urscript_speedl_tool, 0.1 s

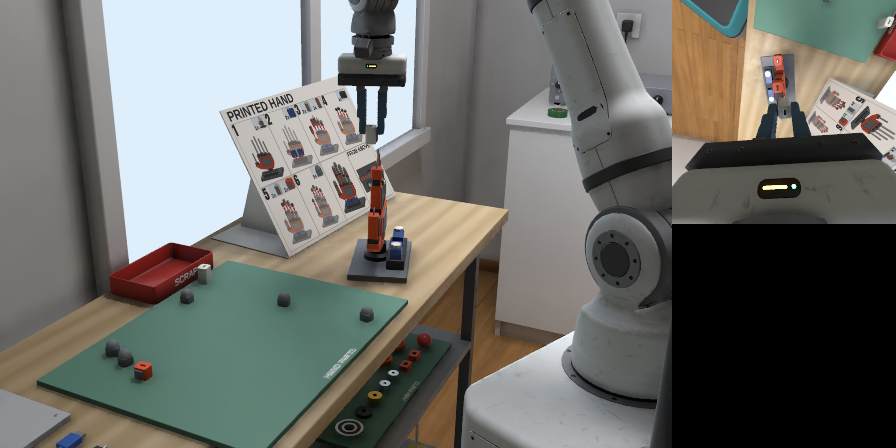R 61 334 1329, 0 100 -1, -99 0 13, 20. Base. Camera 600, 0 36 93, 100 0 0

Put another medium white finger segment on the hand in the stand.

speedl(in_tool([-0.034, -0.026, 0.011, 0.00, 0.00, 0.00]), a=5)
rq_move(255)
set_base([0.000, 0.000, 0.00])
